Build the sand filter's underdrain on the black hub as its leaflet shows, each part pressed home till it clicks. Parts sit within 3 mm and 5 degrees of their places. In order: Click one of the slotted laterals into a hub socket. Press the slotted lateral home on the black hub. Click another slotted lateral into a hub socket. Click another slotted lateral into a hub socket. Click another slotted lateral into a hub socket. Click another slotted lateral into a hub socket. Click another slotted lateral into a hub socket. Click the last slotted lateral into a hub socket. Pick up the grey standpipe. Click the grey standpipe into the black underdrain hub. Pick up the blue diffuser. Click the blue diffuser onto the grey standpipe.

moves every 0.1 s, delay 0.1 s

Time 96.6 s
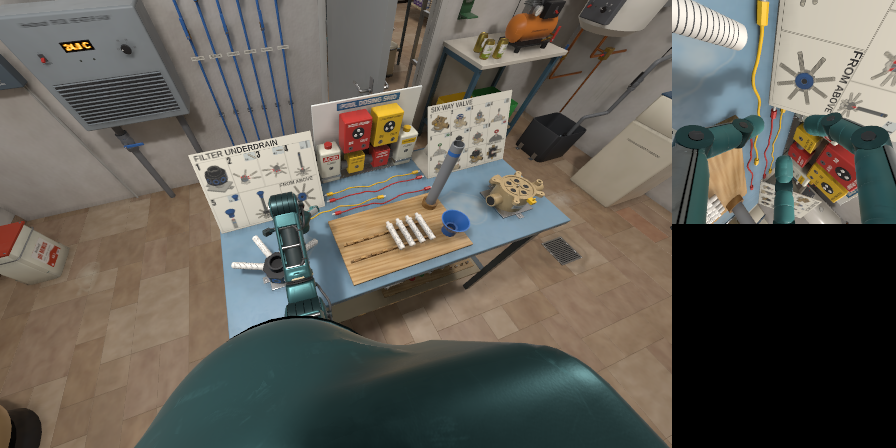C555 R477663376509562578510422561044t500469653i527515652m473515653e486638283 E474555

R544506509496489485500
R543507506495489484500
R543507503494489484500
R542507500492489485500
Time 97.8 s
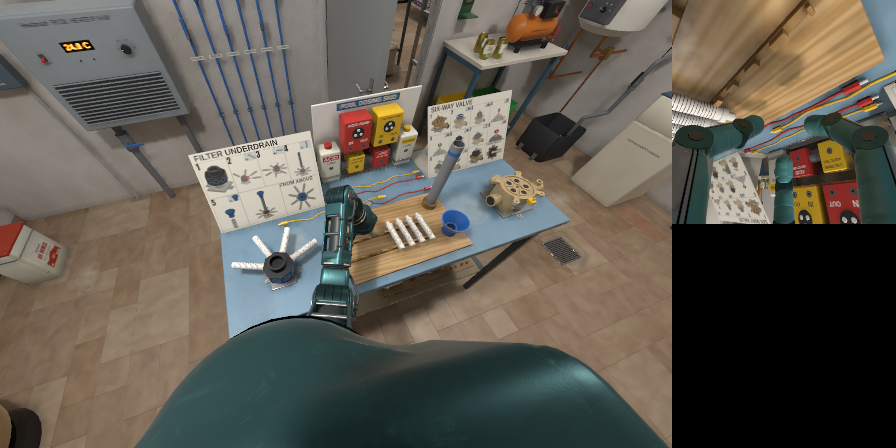C555 R528671374520579558440463571044t500469653i527515652m473515653e500634289 E474555

R532504488486493487500
R531502488486493488500
R529502487486494488500
R527503488487495489500
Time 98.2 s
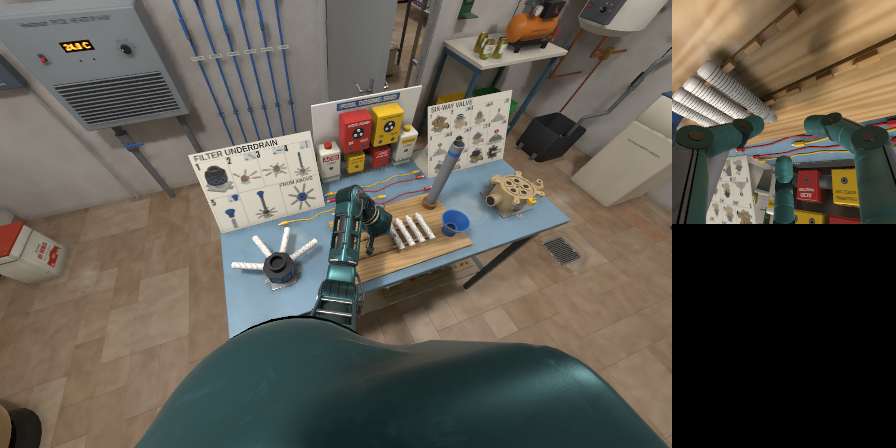C555 R544673368530586542427492568044t500469653i527515652m473515653e504633291 E474555

R524504491488495490500
R520507495491496493500
R515509498495498495500
R508507500498499497500
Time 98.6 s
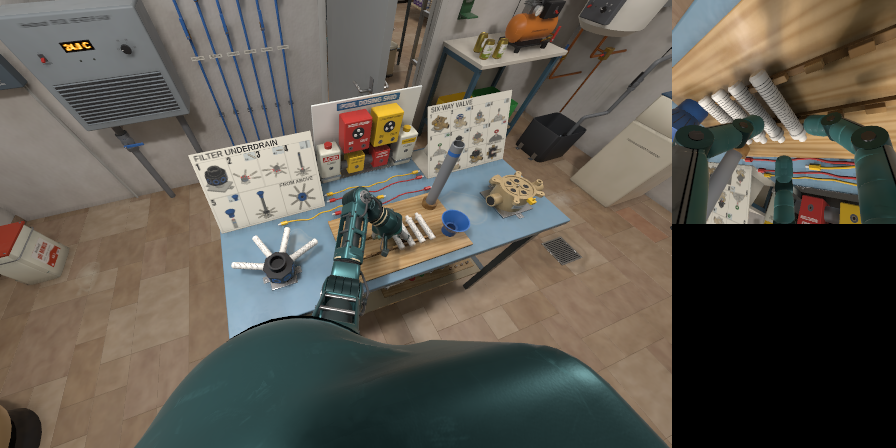C555 R552675365537587532423508564044t500469653i527515652m473515653e505632293 E474555

R503504501
R500501501500500500500
R500501500
hold
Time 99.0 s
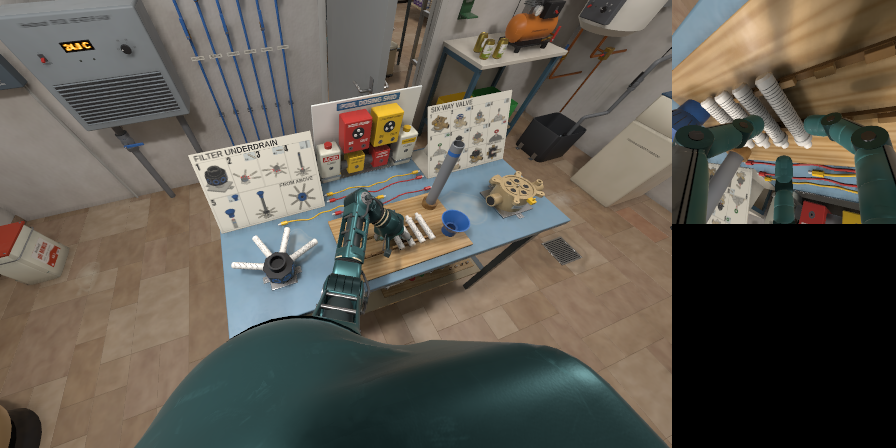C555 R553677365538587532423511563044t500469653i527515652m473515653e506631293 E474555

hold
R503508502
R506515505501500500500
R508517506
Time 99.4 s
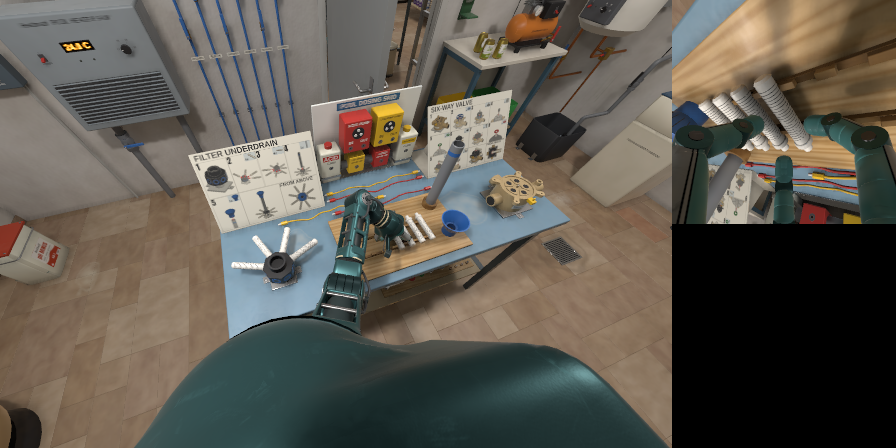C555 R554679366538587531423510563044t500469653i527515652m473515653e506631294 E474555

R507515506
R506513505
R504510503t500503500i498499500m503498500
R503506502t500505500i496498500m505497500
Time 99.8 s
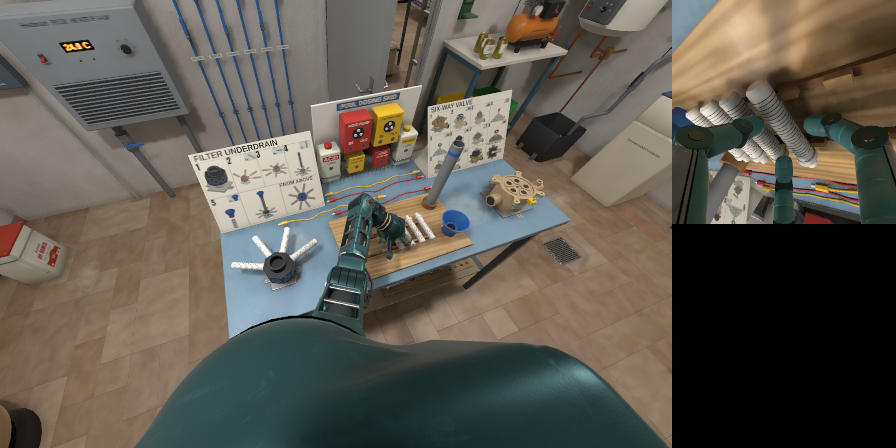C555 R557685368538587532423510563044t500470653i527515652m473515653e508629296 E474555

R502503501t500505500i496498500m505497500
R501502501t500505500i496498500m505497500
Rt500505500i496498500m505497500
R500501501t500503500i496498500m505497500
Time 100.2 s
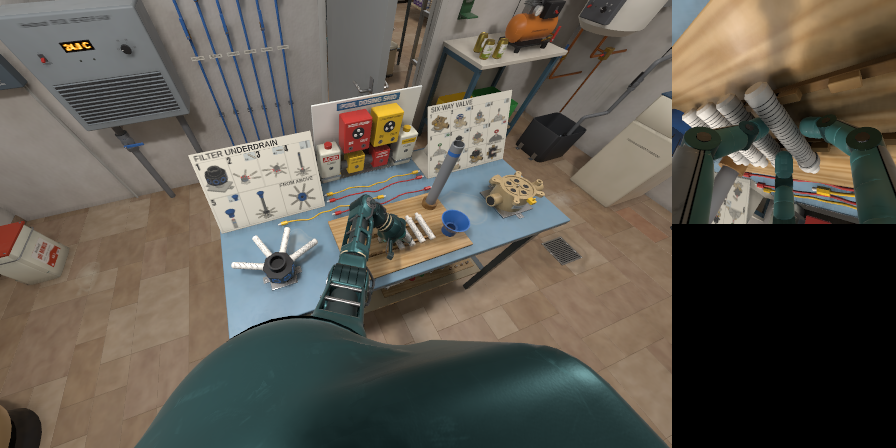C555 R558687369538587532423510563032t500476653i522513652m479512653e508627298 E474555

R501501501t500499500i496498500m505497500
Rt500506497i493496497m508496496
R502501500t500519491i478487487m522487486
R502501501t500528485i468482477m531482476
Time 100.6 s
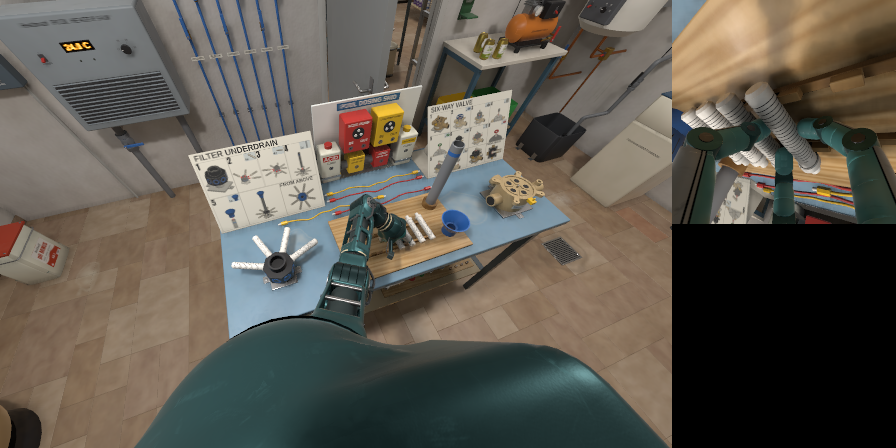C555 R558687369538587532423510563023t500481651i520512652m485508651e509627298 E474555

R502500501t500521489i469482479m525485482
R501501500t500518490i463478473m525486481
R501501500t500516490i461478472m527484477
Rt500517488i458476466m529483473
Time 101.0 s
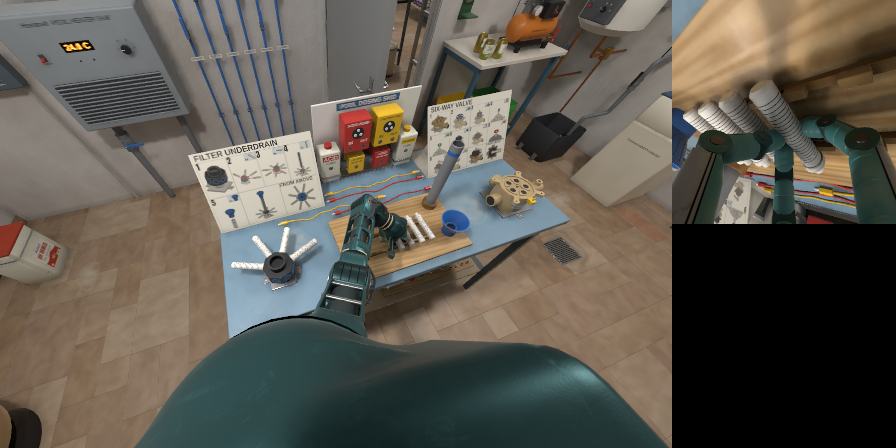C555 R559687370538587533423510563013t500492646i523513653m491505648e509627299 E474555

Ri458476467m528484474
R500499500
R500495500t500515490
R500489500t500512492i459477470m525486478
R500485500t500507496i465480477m519490485
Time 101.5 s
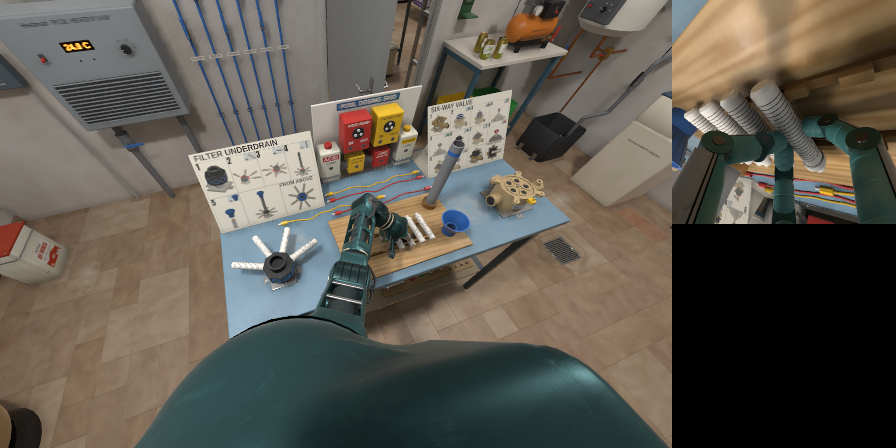C555 R559686369538587532423510563011t500494645i524514653m493504648e509627299 E474555

R500483500t500506497i466481479m518491487
R500483500i465480478m518491487
R500489500t500507496i467481480m518490486
R500496500
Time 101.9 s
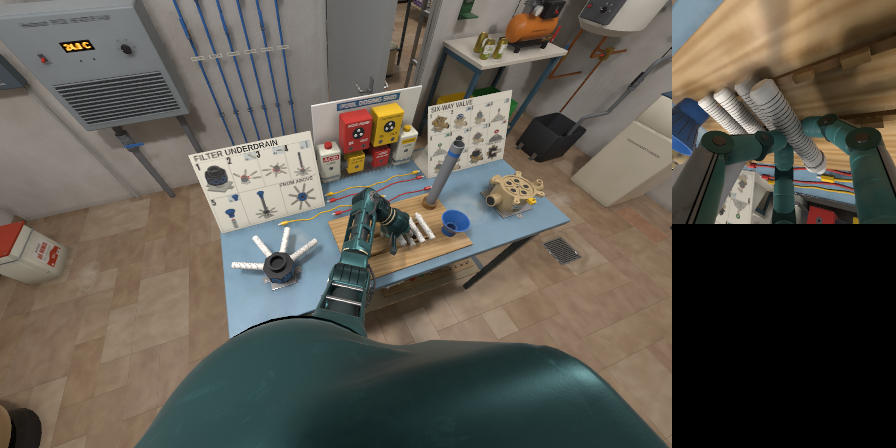C555 R559679370538587532423510563011t500494646i524514653m493504648e509627298 E474555

hold
hold
R494491501503501502500
R486483501506503505500
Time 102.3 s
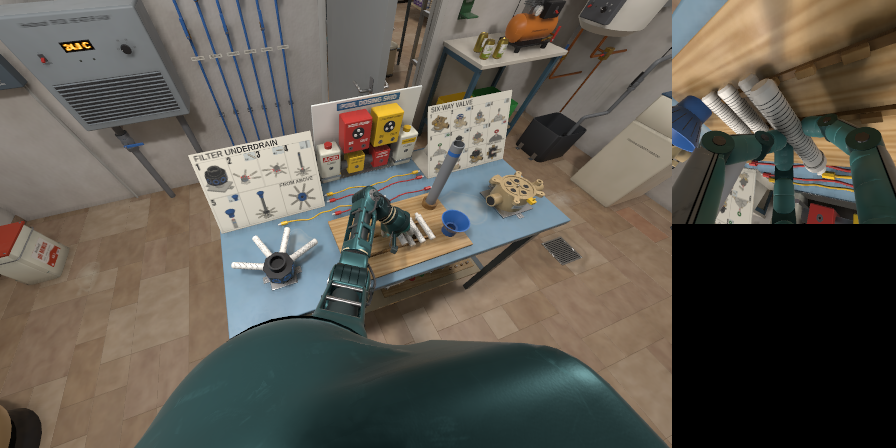C555 R559678369538587532423510563011t500494646i524514653m493504648e509627298 E474555

R476481502510504508500
R469485503512505510500t500509494i465480477m520489483
R464488503514505511500t500508494i466480478m519489484
R462490503514504512500t500510493i463479475m521488482
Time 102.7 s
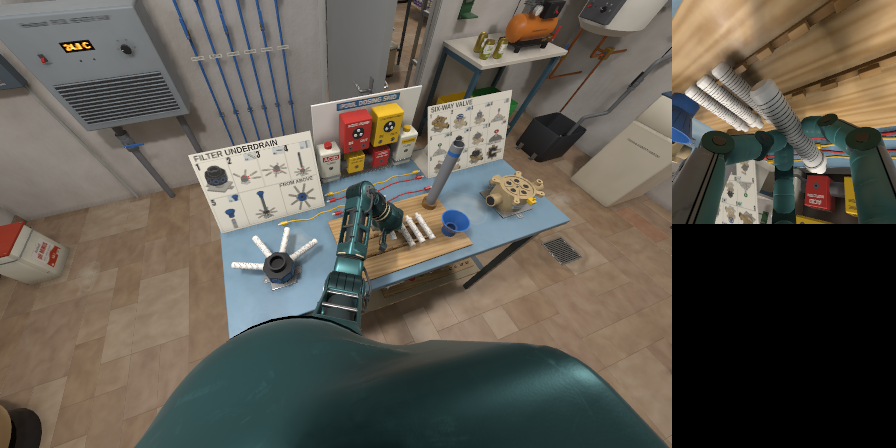C555 R548671371530585543427491568011t500494646i524514653m493504648e507630295 E474555

R460491502514503513500t500513491i460477471m524486478
R459490501514503513500t500515489i457475467m527484474
R456491500514502513500
R455491499514501513500
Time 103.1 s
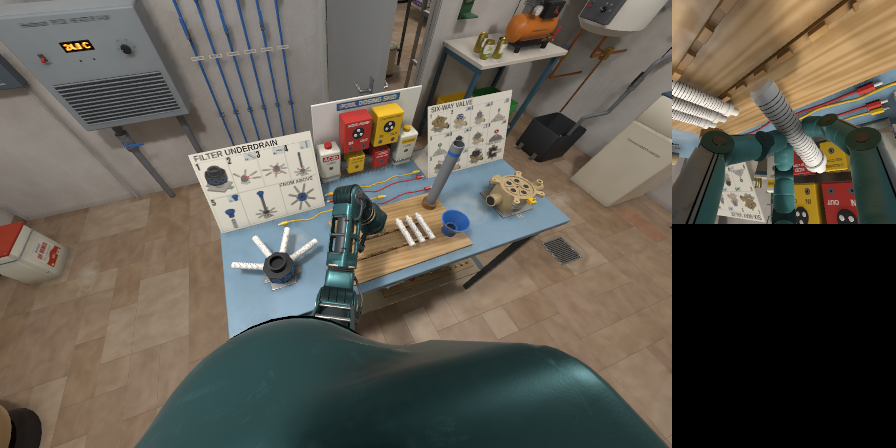C555 R531667372518578559435464567011t500494645i524514653m493504648e502635288 E474555

R453491498513501514500
R453490496512501515500
R452490494512501515500
R452489492512501515500
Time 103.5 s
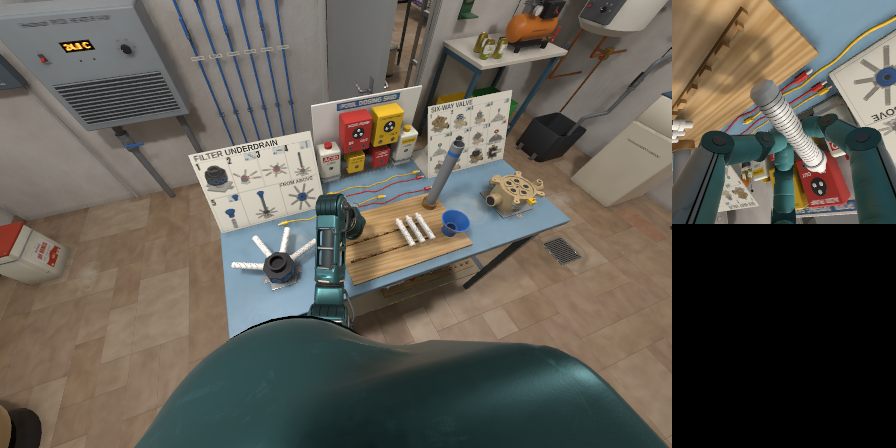C555 R508662371503566575448437558011t500494645i524514653m493504648e497640278 E474555

R451489489511501516500
R451489488510501517500
R451489485508501518500
R452489483506502518500
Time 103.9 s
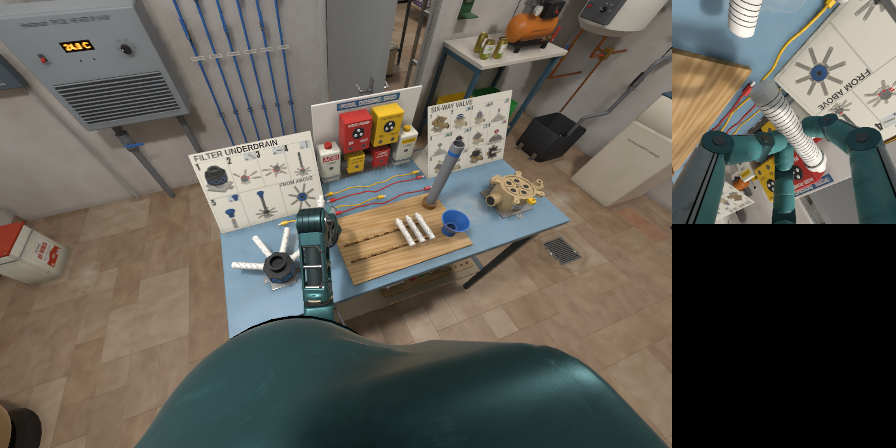C555 R490657367492555583464421549010t500494645i524514653m493504648e494643272 E474555

R452489481504502518500
R452490479502502519500
R453492476500503519500
R453494473498503519500
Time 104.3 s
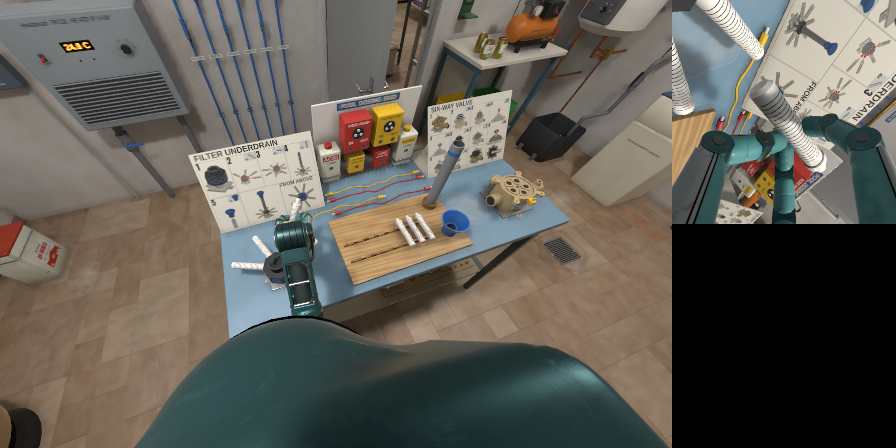C555 R469653359482547586488412546010t500494645i524514653m493504648e491645264 E474555

R454495471496503518500
R456498469493503517500
R459502466491503516500
R461506464489503515500
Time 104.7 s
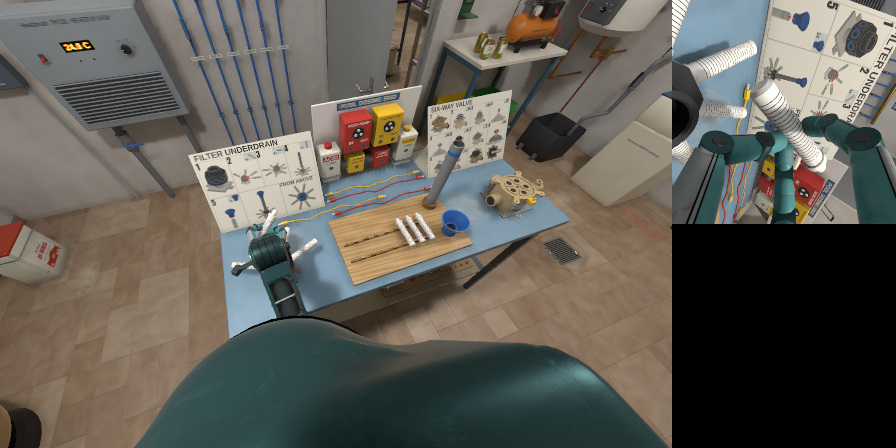C555 R450651346475548584513416552010t500494645i524514653m493504648e490646259 E474555

R464511462487503514500
R467515461486503512500
R472521460485503510500
R477526461485504509500
